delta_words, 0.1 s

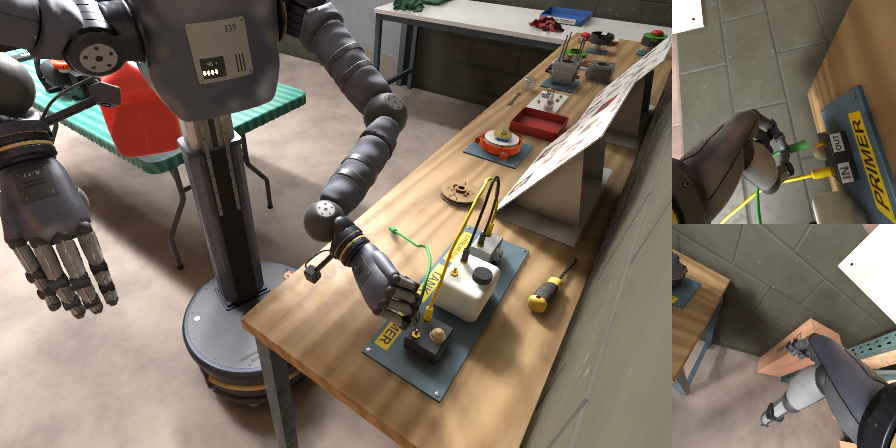R -294 355 349, 0 100 0, 56 0 -83, 96, tips 15 -12 123, 21 106 124, 4 106 125, -13 107 122, -28 104 102. L 138 524 416, 89 43 -14, 8 16 98, 0, tips 18 -37 106, 20 -52 108, 7 -45 63, -10 -43 56, -22 -42 51. Base. Camera 626, 0 63 77, 100 0 0

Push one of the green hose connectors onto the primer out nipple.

R right 0 L right 9 down 3 near 3 tipaway 1 cw 2 tipright 4 open 1t500495497i501506496m500500501r500500500l500500500
